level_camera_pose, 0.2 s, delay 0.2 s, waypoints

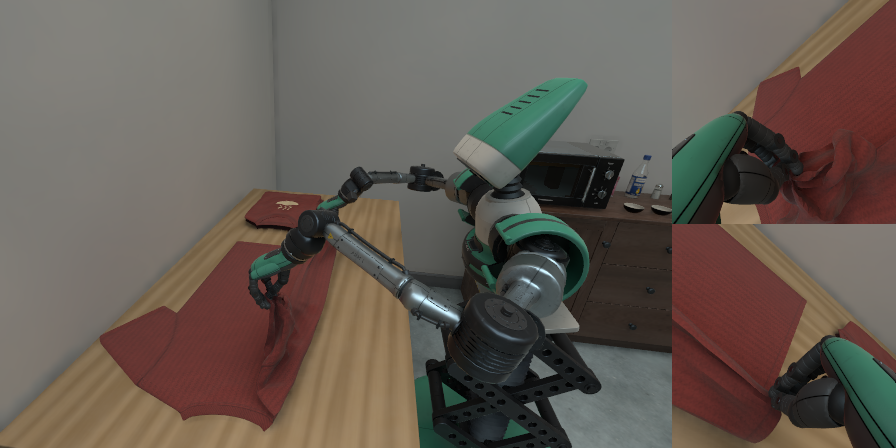R -7 543 1108, 0 100 1, -99 0 14, 0, tips 16 45 124, 22 52 126, 6 50 125, -13 47 122, -28 49 109. L -114 471 634, 1 100 0, 97 -1 -23, 0, tips 15 -55 118, 27 -49 124, 4 -58 126, -13 -48 122, -28 -51 109. Base. Camera 1434, 2 42 91, 100 -4 0
R498636527500600501401500514000t500500500i500500500m500500500r500500500l500500500 L472618408501600500597499477000t500500500i500500500m500500500r500500500l500500500 B500500500

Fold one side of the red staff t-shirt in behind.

R504633527500600501401500514001t505535479i496476489m499489494r500501500l500501500 L482610406501600501597499476000t505481488i492513493m501514494
